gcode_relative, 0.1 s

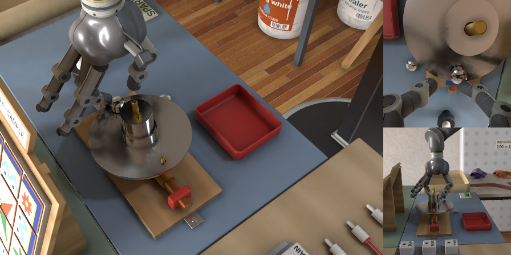R 685 -182 945, 0 0 -100, 100 0 0, 32, tips 0 -28 176, 30 119 162, 0 28 178, -30 124 157. Camera 890 298 1515, -36 -47 -80, -80 60 0

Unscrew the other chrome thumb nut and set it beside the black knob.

G91 G1 X2.5 Y5.4 Z-0.1 A0.0 B0.0 C0.0 S21.0
